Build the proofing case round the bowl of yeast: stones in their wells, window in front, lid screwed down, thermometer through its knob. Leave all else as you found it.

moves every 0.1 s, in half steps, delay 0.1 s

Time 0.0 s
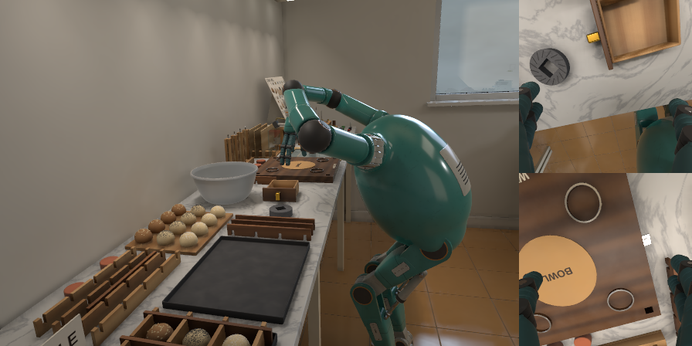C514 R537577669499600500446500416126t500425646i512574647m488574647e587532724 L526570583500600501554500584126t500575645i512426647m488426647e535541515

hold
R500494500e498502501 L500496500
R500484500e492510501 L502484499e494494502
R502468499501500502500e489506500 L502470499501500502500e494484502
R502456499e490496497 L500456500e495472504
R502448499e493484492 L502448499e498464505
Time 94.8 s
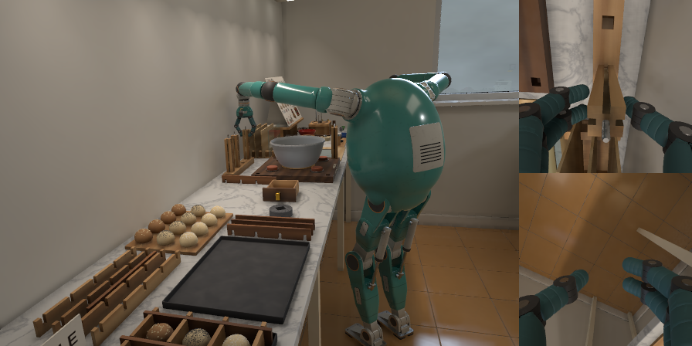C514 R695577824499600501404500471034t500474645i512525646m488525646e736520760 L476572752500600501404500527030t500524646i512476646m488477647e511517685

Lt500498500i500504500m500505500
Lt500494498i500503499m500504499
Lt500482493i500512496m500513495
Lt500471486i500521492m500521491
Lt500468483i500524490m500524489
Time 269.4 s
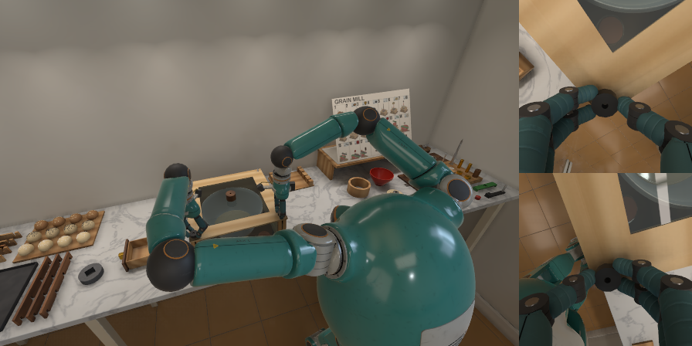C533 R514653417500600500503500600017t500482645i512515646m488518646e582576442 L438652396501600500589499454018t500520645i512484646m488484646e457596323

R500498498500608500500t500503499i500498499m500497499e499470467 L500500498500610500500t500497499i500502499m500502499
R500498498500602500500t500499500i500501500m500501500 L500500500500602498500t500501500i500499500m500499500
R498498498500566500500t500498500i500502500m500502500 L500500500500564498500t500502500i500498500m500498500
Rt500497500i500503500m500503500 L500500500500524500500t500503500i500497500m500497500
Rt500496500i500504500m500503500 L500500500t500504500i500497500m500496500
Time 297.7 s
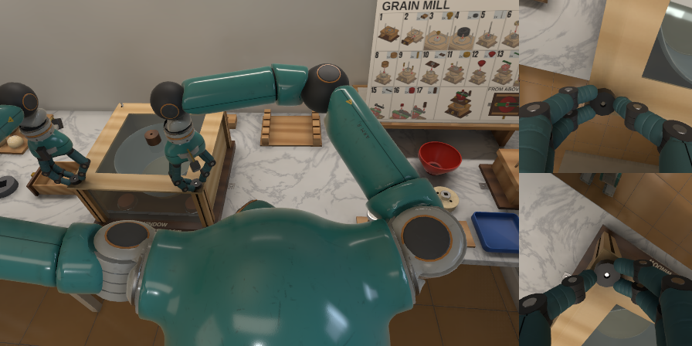C550 R449654373500600500414500449016t500483644i512516646m488515646e524597380 L371653382502600501600498508016t500517644i512484646m488483646e360596307

L500500500
hold
Lt500472485m500526488
hold
Lt500473486i500523489m500525489
R500500500500514500500 Lt500486495i500511496m500512496
R502500500500536500500 Lt500501500i500500501m500500501
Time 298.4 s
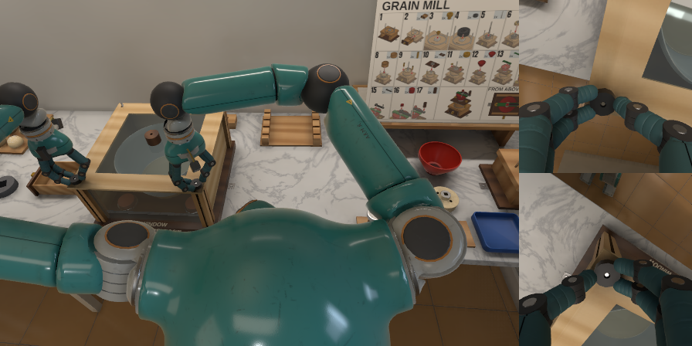C550 R449654373500600500414500449016t500483644i512516646m488515646e524597380 L371653382502600500599498510016t500517644i512484646m488483646e360596307

R502500498500550500500 Lt500501500i500498500m500498500
R502500498500554500500t500528486m500476489 Lt500502500i500498500m500497500
R500500498500556500500 Lt500503499i500497499m500496499
R500500498500556500500e499484494 Lt500503499i500497499
R500498498500554500500 Li500497500m500497500
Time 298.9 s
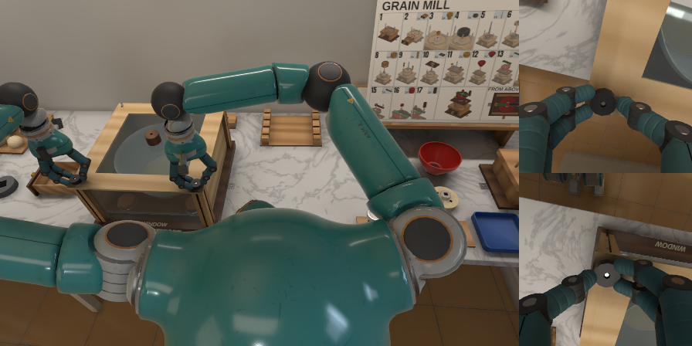C550 R449654373500600500401500490016t500482644i512516646m488515646e524596380 L371653382501600500600498510023t500520645i512481647m488479647e360596307

R500498498500554500500 Lt500501500i500498500
R500500500500554500500 Li500498500
R500500500500554500500 Lt500502501i500498500
R500500498500556500500
R500500498500556500500e499482494
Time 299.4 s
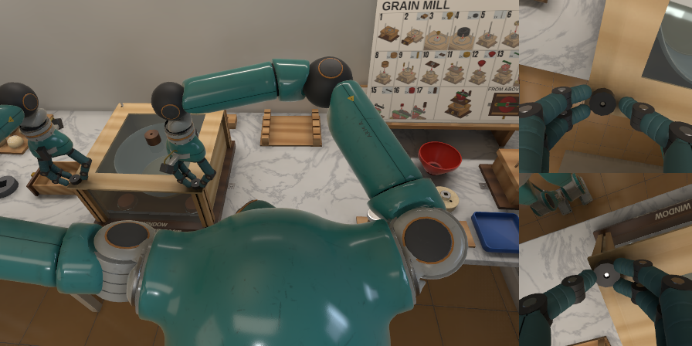C550 R449654373499600500408500539016t500482644i512516646m488515646e525593379 L371653382501600500600498510028t500523644i512478646m488477647e360596307

R500500498500554500500
R500498498500554500500
R500498500500556500500
R500500500500556500500
R500500500500556500500
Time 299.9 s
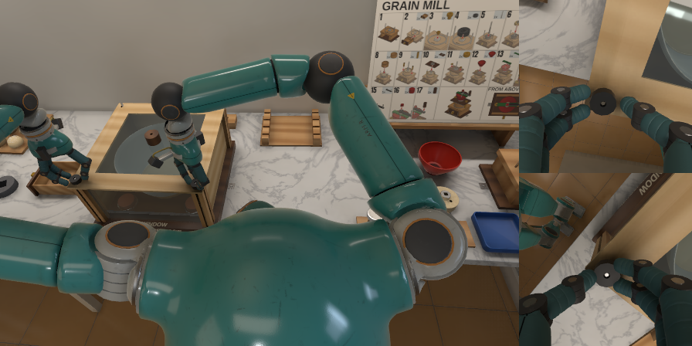C550 R449654372499600500439500579016t500482644i512516646m488515646e525589378 L371653382501600500600498510030t500524645i512477646m488477647e360596307

R500500500500556500500e496482490
R498500500500556500500 L500500500
R498500500500554500500
R500500500500546500500
R500500500500532500500
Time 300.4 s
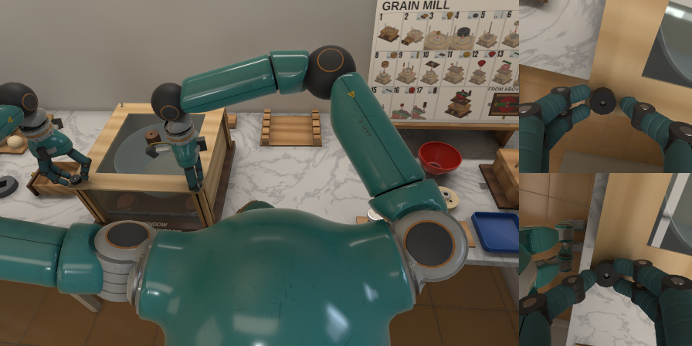C550 R449654372499600500485500599016t500482644i512516646m488515646e524586376 L371653382501600501600498510030t500524645i512477646m488477647e360596307

R500500500500524500500 L500500500
R500500500500500500500 L500500500
hold
hold
hold
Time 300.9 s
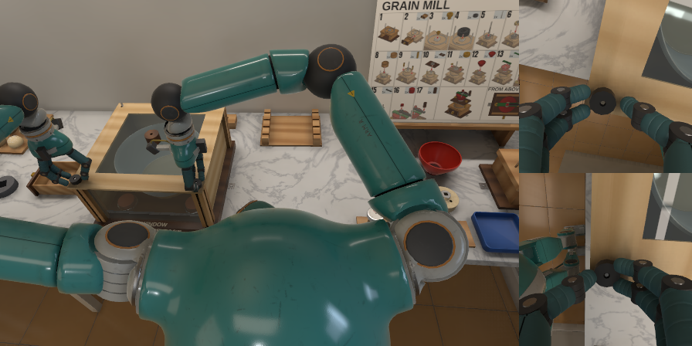C550 R449654372499600500497500600016t500482644i512516646m488515646e524585376 L371653382501600501600498510030t500524645i512477646m488477647e360596307

hold
Rt500527486m500478489
Rt500514495i500488496m500489496
Rt500499500i500500501m500500501
Rt500498500i500502500m500501500
Rt500498500i500503500m500502500
Rt500497499i500504499m500503499
Rt500495500i500507500m500508500
Rt500494501i500507500m500509500
Rt500497501i500504500
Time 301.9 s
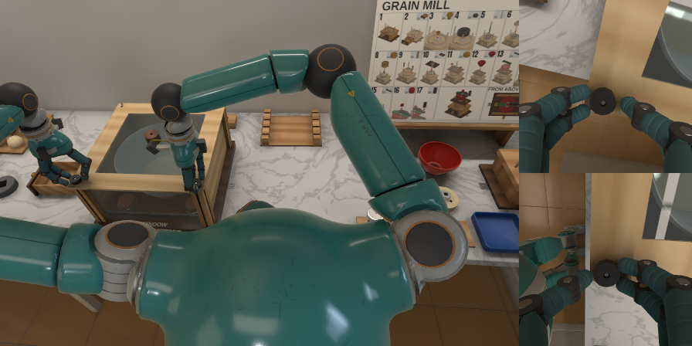C550 R449654372499600500497500600026t500477644i512521646m488520646e524585376 L371653382501600500600498510030t500524645i512477646m488477647e360596307

Rm500502500
Lt500502501i500499501m500499500
R500490500 L500488500i500498501m500498500
R500472500 L500472500t500502500i500498500
R511458506 L512452500
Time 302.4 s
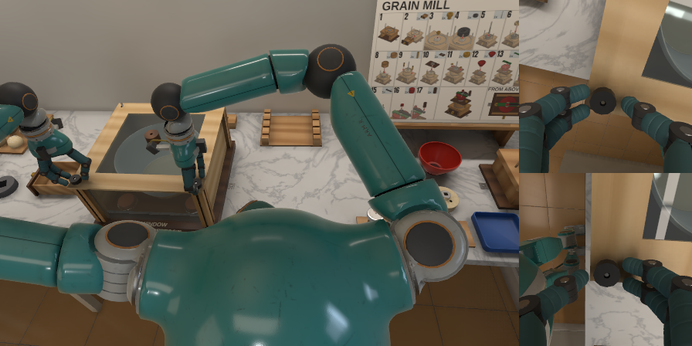C550 R449654372499600500497500600034t500474645i512525646m488525647e524585375 L371652382501600500600498510032t500525646i512476647m488476647e360596307

R531452515 L533438500
R554464529 L551436501
R574484540e572488516 L563440501
R585500544e582496518 L559456500
R587506546e584502516 L542478499
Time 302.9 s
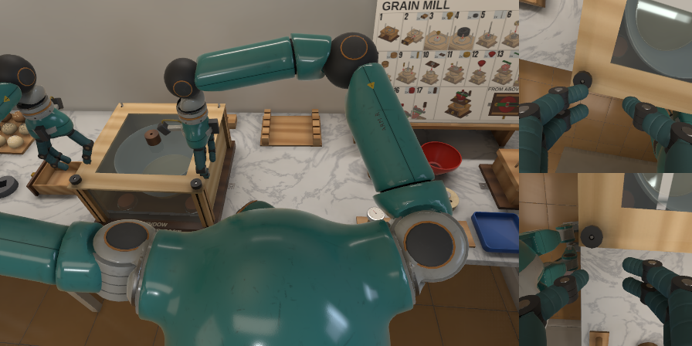C550 R459644378499600501497499600034t500474645i512525646m488525646e535581377 L380637382501600501600499510034t500526645i512475646m488475647e360596311

R587510546 L522494498
R585512544 L508500501
R583512542
R578514541
R562516532
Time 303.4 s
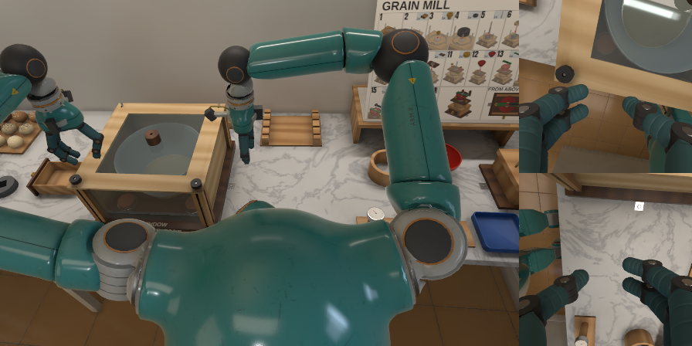C550 R482647390499600500497500600034t500474645i512525646m488525646e558583381 L387634382501600500600499510034t500526645i512475646m488475647e360597314

R540516521
R520512511
hold
R500502500
hold
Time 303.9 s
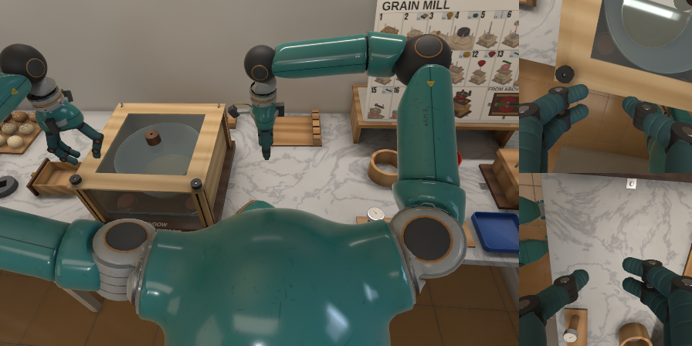C550 R492650395499600500497500600034t500474645i512525646m488525646e567586381 L387634382501600500600498510034t500526645i512475646m488475647e360597314

hold
B500500497
B500500489
B501500477
L502500500 B502501466
B502501455
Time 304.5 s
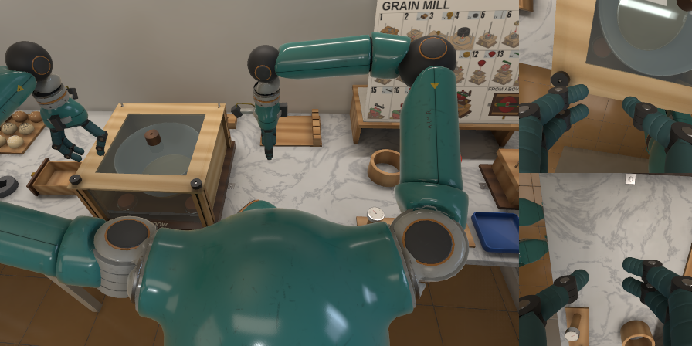C550 R495650395499600500501500600034t500474645i512525646m488525646e569586379 L389634385502600500600498506034t500526645i512475646m488475647e361597319

R500500502 B502501446
B502501439
B502501432
B503500426
B503501423
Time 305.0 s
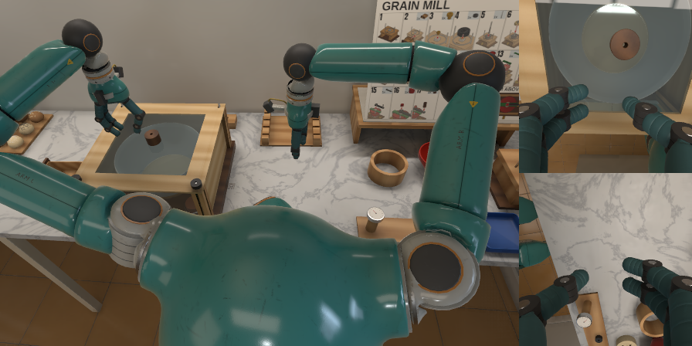C550 R515650395499600501521500598034t500474645i512525646m488525646e584586363 L409634407502600500599498486034t500526645i512475646m488475647e367597347

B503501422
B503501421
B503501422
B502501427
B502501432
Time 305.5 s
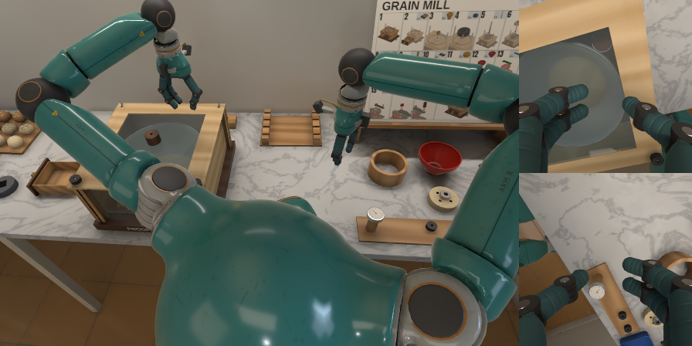C550 R541650387499600501549500587034t500474645i512525646m488525646e598586336 L443634429501600499590498457034t500526645i512475646m488475647e386597385

B502501438
B502501446
B502500456
B502500466
B501500477
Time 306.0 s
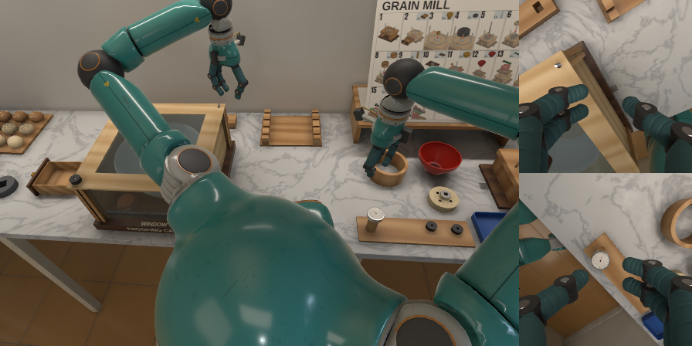C550 R559650376500600501567500575034t500474645i512525646m488525646e603586314 L472634438501600499579499439034t500526645i512475646m488475647e407597408

B500500488
hold
hold
hold
hold
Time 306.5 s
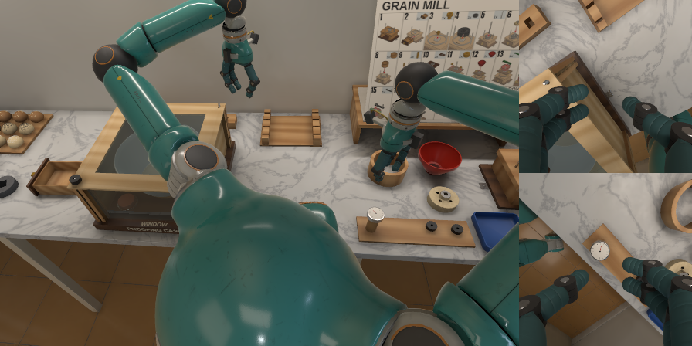C550 R562650373500600501570500571034t500474645i512525646m488525646e603586309 L478634439501600499576499435034t500526645i512475646m488475647e411597411

R497508484 L517508491t500503500i500497500m500497500
R492518467 L535516480
R491530449 L559526465
R489538435 L579534454
R487544425 L594540445
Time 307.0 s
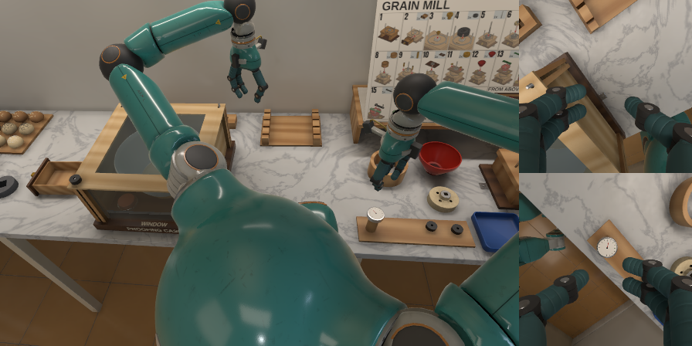C550 R560654367500600501570499572034t500474645i512525646m488525646e606587306 L485637435501600499576499435039t500529645i512472646m488472647e415598415

R484546422 L599544442
R485546424 L603546441e594528549
R486544433e514506473 L603546439e605526543
R491538451 L603544439e609526534
R495528470 L603546439
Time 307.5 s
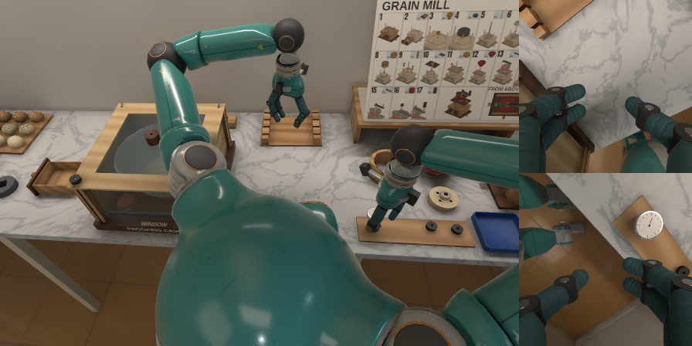C550 R557666347500600501570500571034t500474645i512525646m488525646e611589297 L512649420501600499576499435040t500529645i512472646m488472647e439605428

R496516487 L603548439
R499504496 L603546441
R500500500 L603544441
L603546439
L603546439
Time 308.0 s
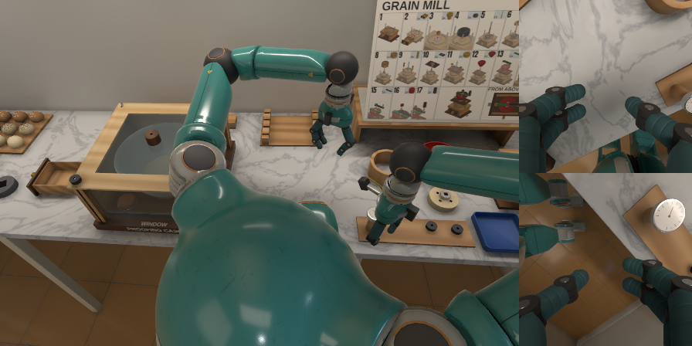C550 R556670343499600501570500571034t500474645i512525646m488525646e612590296 L540662404500600499576499435040t500529645i512472646m488472647e471614432

L603546439
L603546439e608520455
L603548439502500500500
L603546441
L601548442
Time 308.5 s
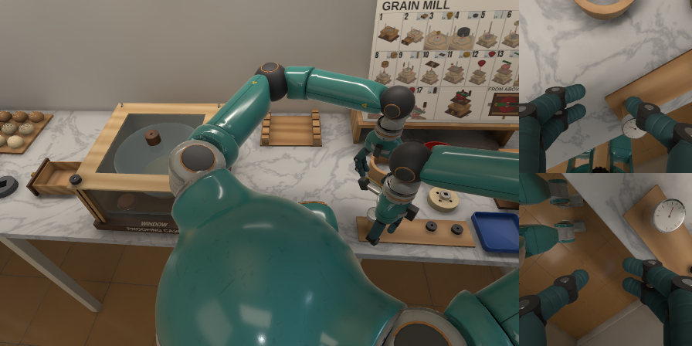C550 R556669343500600501570500571034t500474645i512525646m488525646e612590296 L568674388500600500576500435040t500529645i512472646m488472647e501620421

L603548441
L601548442
L592544447
L580540456
L559532467
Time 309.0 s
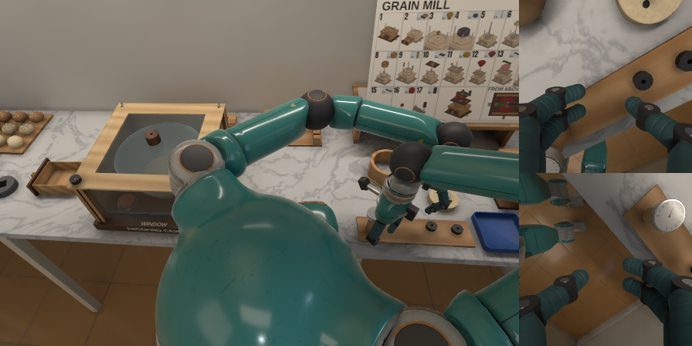C550 R556670343499600501570500571034t500474645i512525646m488525646e612590296 L595687372499600500576500435040t500529645i512472646m488472647e525627399

L539526479
L519514493
hold
L500500502
hold
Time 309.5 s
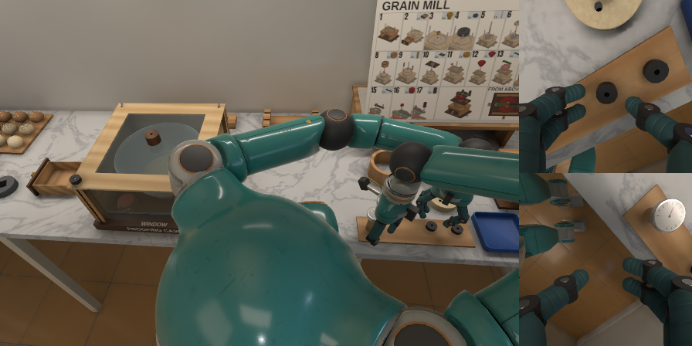C550 R556670343499600501570500571034t500474645i512525646m488525646e612590296 L605693367500600500576500435040t500529645i512472646m488472647e532630387

L500502500t500498500i500503500m500503500
L501510496t500497499m500503499
L501522492500502500500t500498500m500502500
L501528494t500496499i500503499m500504499
L500528498t500501500i500500501m500500501
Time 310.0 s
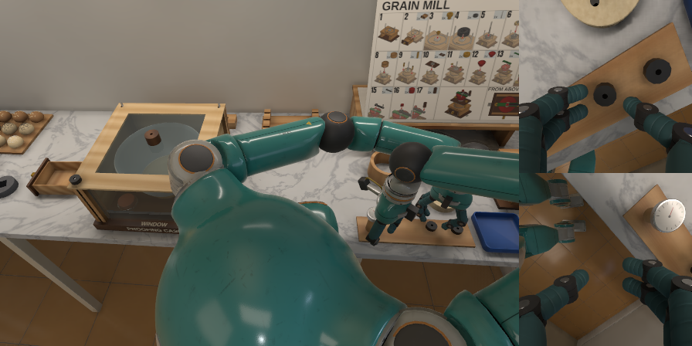C550 R556670343499600501570500571034t500474645i512525646m488525646e612590296 L605696366500600500576500435035t500527645i512474646m488474647e533631386

L500524498t500500501i500500501m500499500
L500520500t500501501i500499500m500499500
L500512500
hold
hold
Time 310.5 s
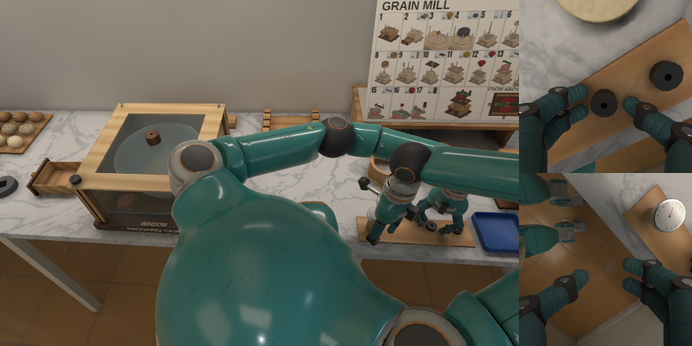C550 R556670343499600501570500571034t500474645i512525646m488525646e612590296 L605701365500600500576500435035t500527646i512475646m488475646e533634385

Lt500495500i500504500m500504500
Lm500505500
Lt500495500i500504500
Lt500495500i500504500m500505500
Lt500495500i500504500m500505500
Lt500495500i500504500m500505500
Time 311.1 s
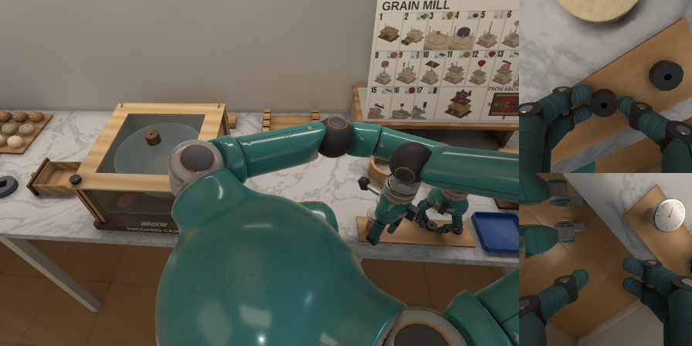C550 R556670343499600501570500571034t500474645i512525646m488525646e612590296 L605701365500600500576500435024t500521646i512479646m488480646e533634385

Lt500499500i500504500m500500499
Lt500498499i500501500m500501499
Lt500493497i500503499m500505498
Lt500488496i500506498m500509498
Lt500490497m500508498
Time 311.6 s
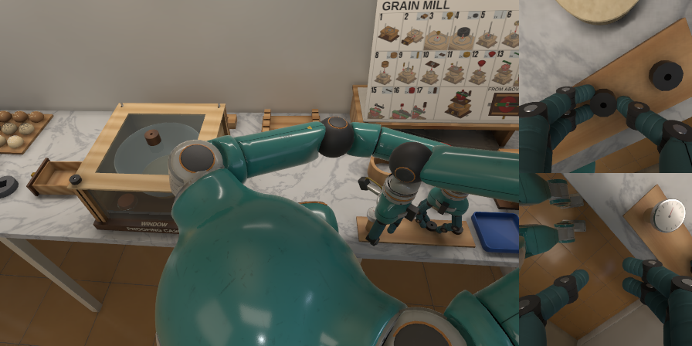C550 R556670343499600501570500571034t500474645i512525646m488525646e612590296 L605701365500600500576500435020t500519646i512481647m488481646e533634385

Lt500491497
Li500507498m500508498
hold
hold
L500478500
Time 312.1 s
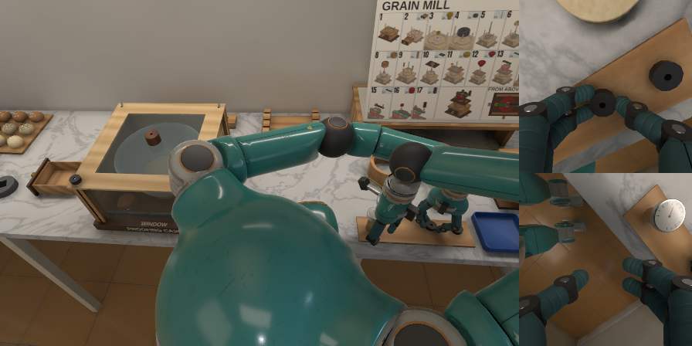C550 R556670343499600501570500571034t500474645i512525646m488525646e612590296 L605701365500600500576500435019t500517645i512481647m488482647e533634385

L497456505
L484440523
R502502500t500497500i500503500m500503500 L466438547
R515506505 L453440567
R535512512500498500500 L444450575500500500500
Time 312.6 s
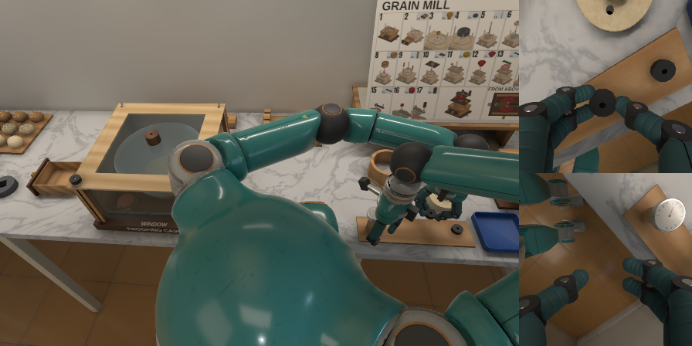C550 R556670343499600501570500571035t500474645i512526646m488525647e612590296 L601689370501600500576500435018t500517645i512481647m488482647e529628393

R556518519500494500500 L441454579i500507497m500509497
R573524522500492500500 L441456579t500490496i500508497m500510497
R583528524500492500500 L441458581t500489496i500509497
R586528526500492500500 L441460581
R590530529500492498500e513522481 L441462581i500508497
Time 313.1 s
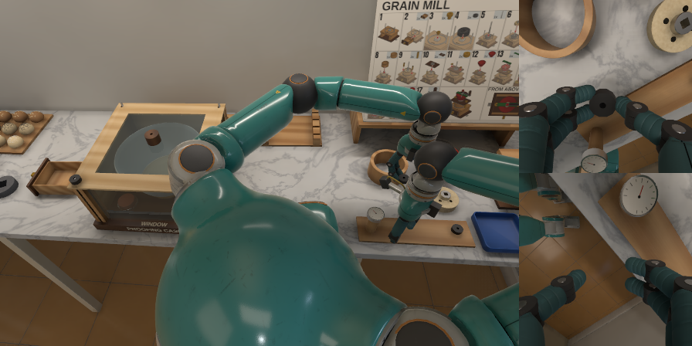C550 R572675348499600501566500575040t500471645i512528646m488528647e617597290 L585677391501600500576499435018t500517645i512482646m488482647e513621413

R590530529502492498500e508520488 L444466575
R590530529502492500500 L457480558
R590530529500492500500 L472490539
R590534527500492500500 L485500519
R588532529502492498500 L495500507
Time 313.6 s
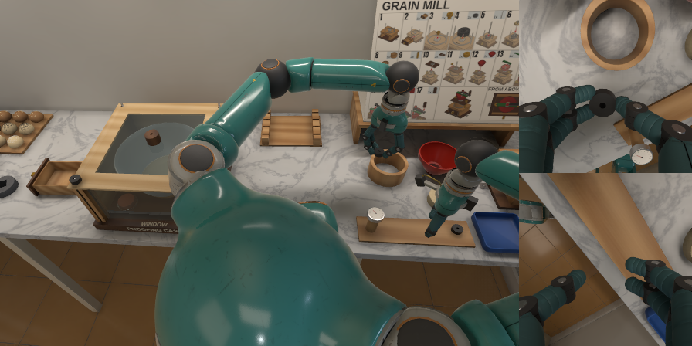C550 R596683356499600501561500580040t500471645i512528646m488528647e619604287 L573669409501600500576499435018t500517645i512482646m488482647e498617423

R584532528502492498500
R575530523500492500500
R556526517500494500500e498518514
R537520512e498510513
R517510507
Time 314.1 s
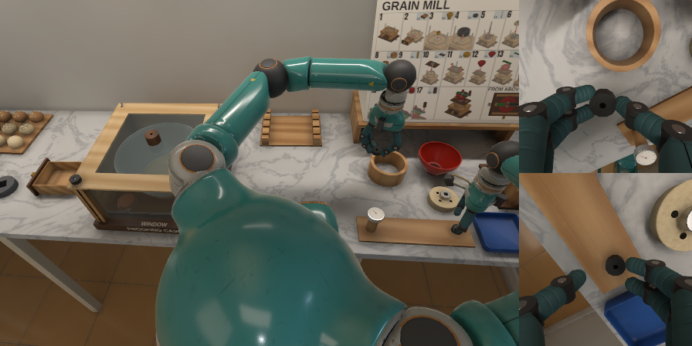C550 R617691363499600501555500584040t500471645i512528646m488528647e620612290 L572670410501600500576499435018t500517645i512482646m488482647e498617423

hold
hold
hold
R500514500500498500500t500502500i500497500m500498500
R500526500t500504499m500497499
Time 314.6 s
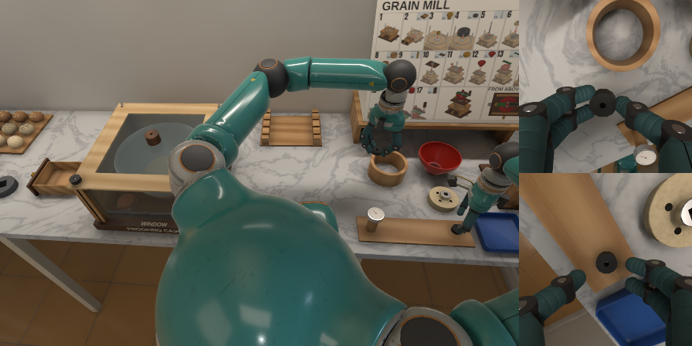C550 R619693364499600501555500584040t500471645i512528646m488528647e620612291 L572669409501600500576499435018t500517645i512482646m488482647e498617423

R500532500t500502500i500498500m500498500
R500528500t500504499i500497499m500497499
R500526500t500500501i500500501m500500501
R500520500i500500501
R500512500
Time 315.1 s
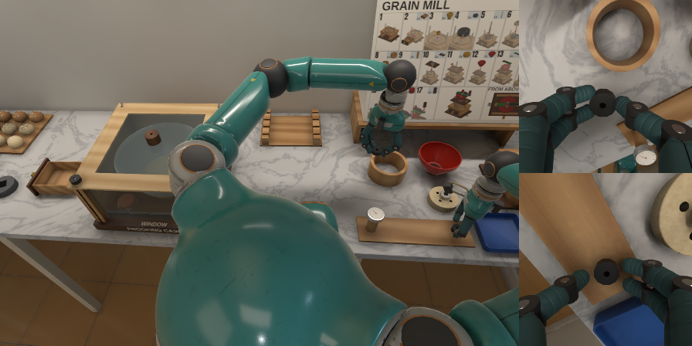C550 R619700364499600501554500584033t500475645i512525646m488525646e620617292 L572669409501600500576499435018t500517645i512482646m488482647e498617423

Rt500499500
hold
Rt500505500i500494500m500495500
Rm500494500
Rt500505500i500493500m500494500
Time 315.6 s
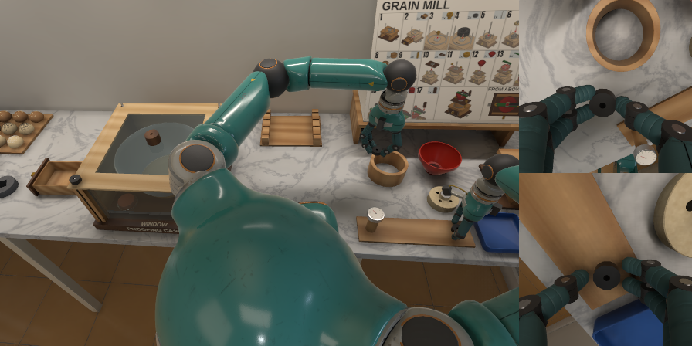C550 R619701364499600501554500584031t500476646i512523647m488524647e620617293 L572669409501600500576499435018t500517645i512482646m488482647e498617423

Rt500506500i500493500m500494500
Rt500506500i500493500m500494500
Rt500503500i500496500m500494500
Ri500497499m500498499
Rt500508497i500493497m500495498
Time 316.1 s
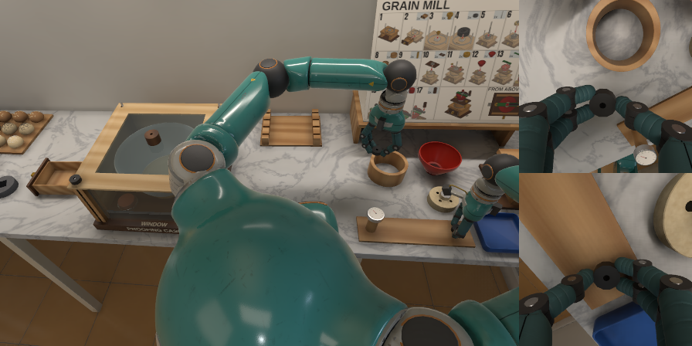C550 R619701364499600501554500584020t500480646i512517648m488517648e620617293 L572669409501600500576499435018t500517645i512482646m488482647e498617423

Rt500513495i500490496m500492497
Rt500516493i500488495m500490496
Rt500515494
Rm500490496
Ri500488496
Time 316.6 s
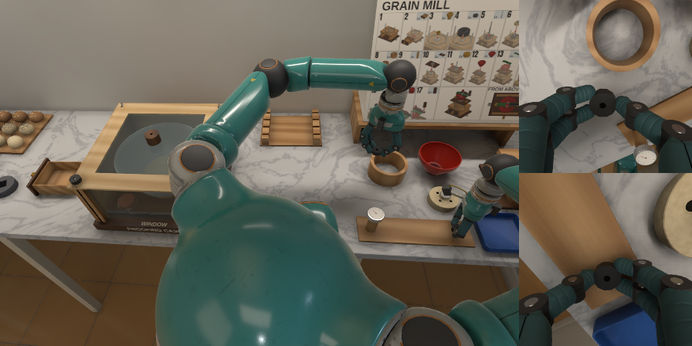C550 R619701364499600501554500584018t500482645i512517647m488517647e620617293 L572670409501600500576499435018t500517645i512482646m488482647e498617423

hold
hold
R500482500 L489486506
R500460500 L474470515
R500434500 L457452524
R500420500e498454488 L444442528
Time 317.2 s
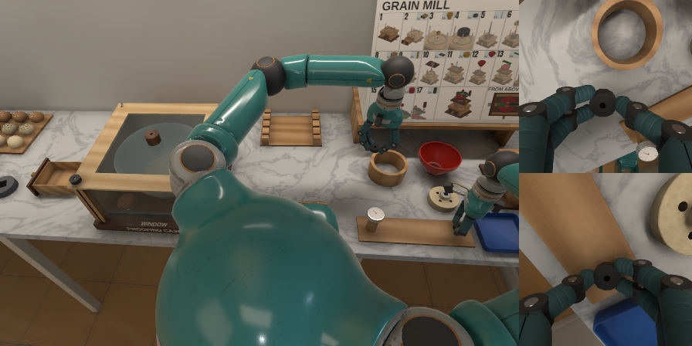C550 R619697364499600501554499584018t500482645i512517647m488517647e620615292 L570666411501600500576499435018t500517645i512482646m488482647e495616424

R500412500e496450489 L436432531
R500416500500500500500e494456489 L433430534
R500432500 L433426536
R500454500 L433428536
R500480500 L435434536e440456504
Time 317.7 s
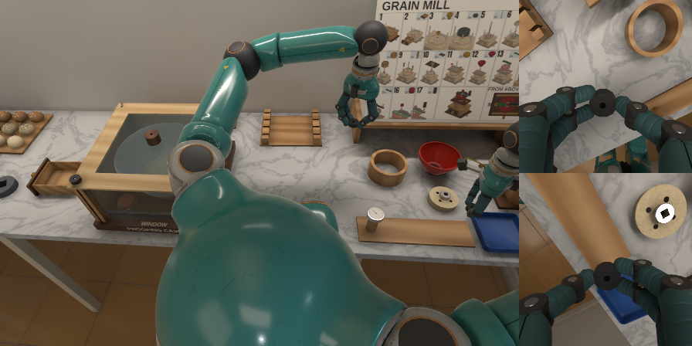C550 R619676364500600502554499584018t500482645i512517647m488517647e619604289 L553648419501600500576499435018t500517645i512482646m488482647e479607429

L439438533e441448498
L452456525e452458494
R500498500 L466472516e467474496
L483490509m500511496
L495500505
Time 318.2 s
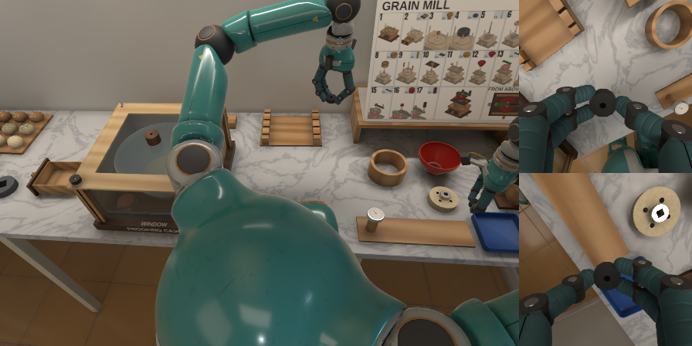C550 R619673364499600502554499584018t500482645i512517647m488517647e619603289 L538634427501600500576499435018t500517645i512482646m488482647e465597429

hold
hold
hold
B499502506
B498507516
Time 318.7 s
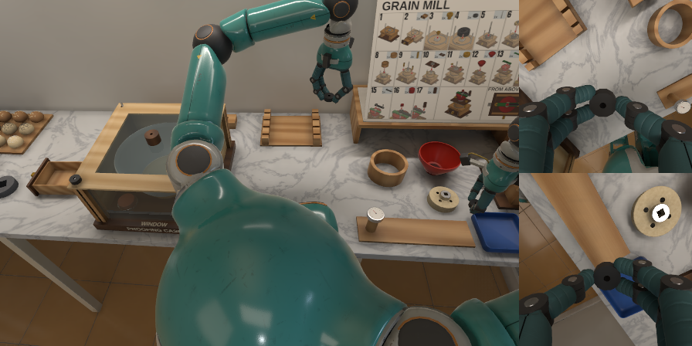C550 R619673364499600501554499584018t500482645i512517647m488517647e619603289 L538634427501600500576499435018t500517645i512482646m488482647e465597429

B497512528
Li500509497 B495516538
Lt500488495m500511496 B493520548
B492524557
B491527565
